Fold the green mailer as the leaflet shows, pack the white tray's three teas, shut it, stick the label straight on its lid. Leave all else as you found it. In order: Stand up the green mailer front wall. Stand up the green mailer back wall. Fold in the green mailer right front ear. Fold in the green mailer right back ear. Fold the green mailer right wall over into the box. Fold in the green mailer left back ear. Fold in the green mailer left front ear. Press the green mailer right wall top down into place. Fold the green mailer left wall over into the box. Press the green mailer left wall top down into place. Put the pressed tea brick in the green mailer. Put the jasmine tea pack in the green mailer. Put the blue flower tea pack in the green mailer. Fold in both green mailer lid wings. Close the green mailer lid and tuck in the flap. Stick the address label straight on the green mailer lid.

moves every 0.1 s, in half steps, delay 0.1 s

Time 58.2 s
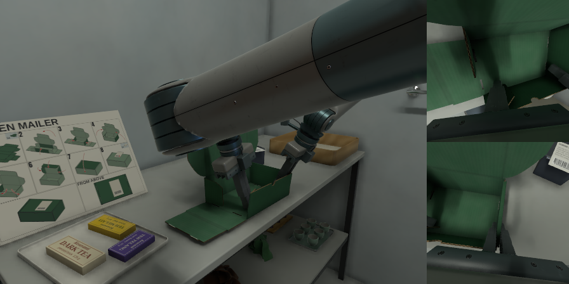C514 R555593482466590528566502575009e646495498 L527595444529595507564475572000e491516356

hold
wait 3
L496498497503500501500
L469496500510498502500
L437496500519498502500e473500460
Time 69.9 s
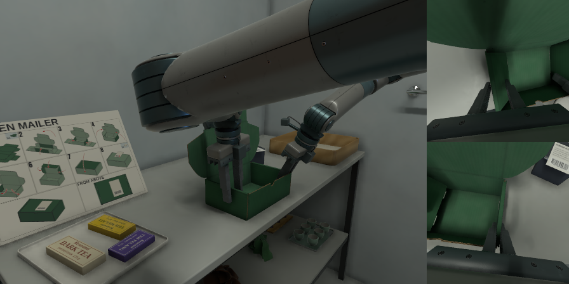C514 R555594483466589530567501574009e645495497 L515589445507599511567487573041e487507355

L495530489492500529500e523492538
L496516487512500532492
L494504483527502536500
L497498481534502537490
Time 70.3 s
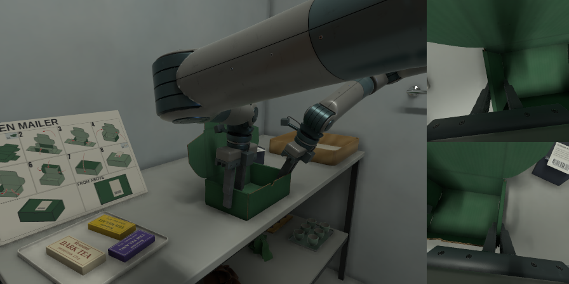C514 R555594483466589529566501575009e645495498 L514593445490599506568502574033e491505363

L496494479535502538500
L497494481534502537490
L497496486525502528490
L498498487513502518490
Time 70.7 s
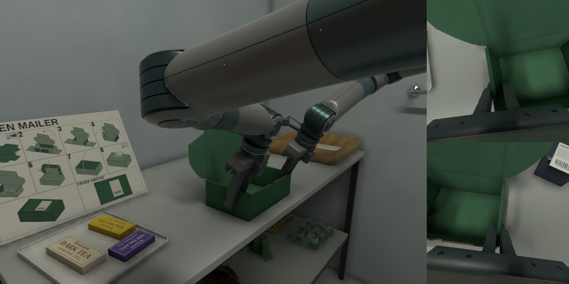C514 R555594482465589528565502576009e646495498 L514593442472592525568500574025e487506358

L497498490503502510490
L498500492498502505500
hold
L498502492497502504490
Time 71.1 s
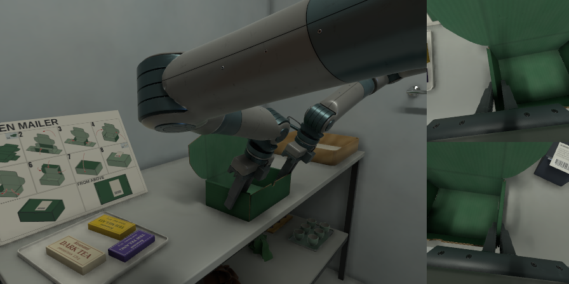C514 R555594482465589528565502576009e646495498 L513592442468590529567500574020e487507356

L501500493497502504490
L501500493497502504491
L502500495497502504492
L503500496499504503493
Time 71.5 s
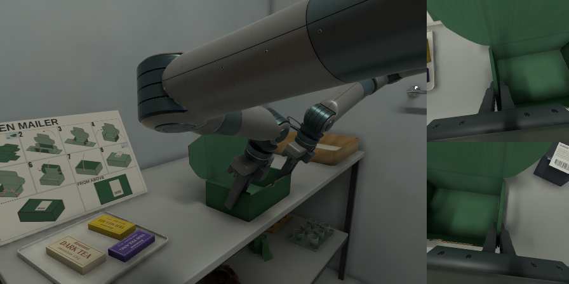C514 R555594482466589528565501576009e646495498 L513592441467590529567501574012e487507356

L503500496498504501494
L505500497498504501495
L505500497500504500495
L505500497500504500495
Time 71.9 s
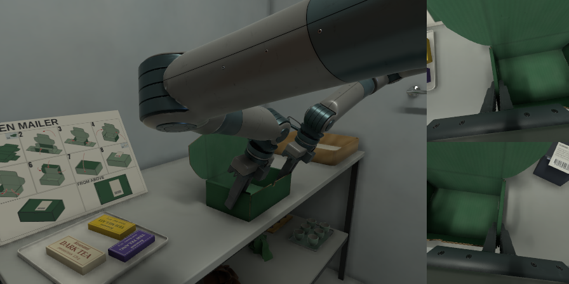C514 R555594482466590528566501575009e646495498 L513592441466590528567502575009e487507357

hold
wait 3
R497498499499502503519
hold
hold
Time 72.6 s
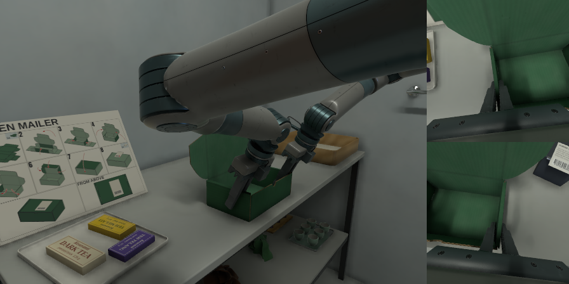C514 R555593482465589528566502575028e646495498 L513592442466590528567502574009e487507357

R502498499498502501500
R511476490494500501500
R525436478484498499500e538452508
R529400465475496499500e556430510
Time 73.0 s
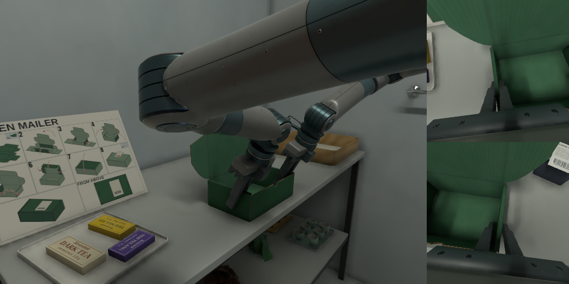C514 R556592482465590527566504575028e647495498 L514592442467590529568501574009e487507356

R521382453467494501500e555418508
R487396448465494502500
R436424445465494502500
R394450446464494500500
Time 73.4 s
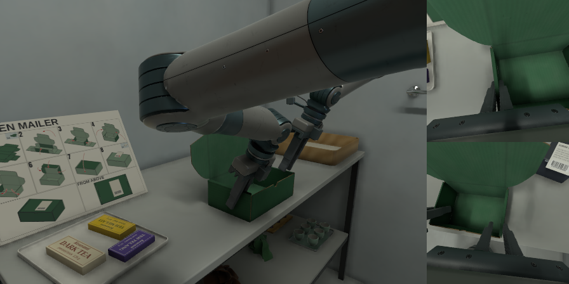C514 R558576475464593510564516575028e655483499 L514592441467590529568501573009e487507356

R369466445466494499500
R361476447467494501472e378498489
R360482447467494501500e377508483 Le502498504
R360488447468494503500e379520478
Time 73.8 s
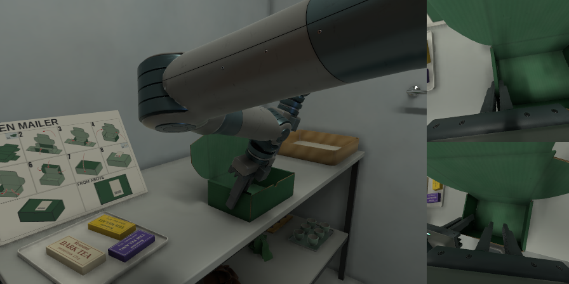C514 R538571467465593492562530573011e640481498 L514592441467590529568501573009e487507356

R362494444472496503500e380532471
R367504435479496502500e377534463
R374512422487498502500e373530456
R397524429
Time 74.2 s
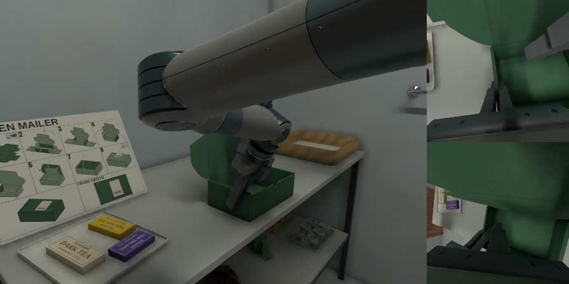C514 R516570458465591477560541569000e621484494 L513592441467590529568501573009e487507356

R436540449
R472546476
R492544493
R499532498
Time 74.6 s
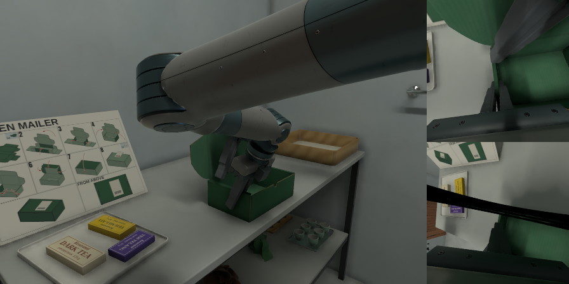C514 R505576451465590475559542568000e608488489 L513592441467590529568501573009e487507356

hold
hold
hold
R502518499 L499500498498500501509
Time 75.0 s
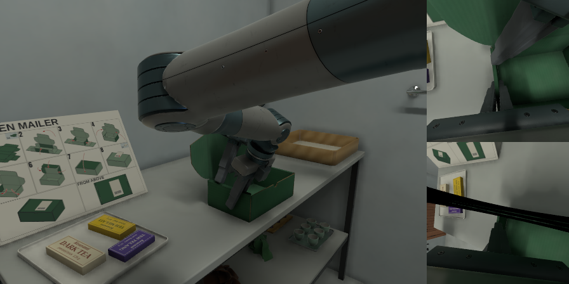C514 R505579451464590475559543568000e607491488 L513592441467590529568501573009e487507356

R501528497
R499538498
R499544498 L499498498500500500509
R499546498
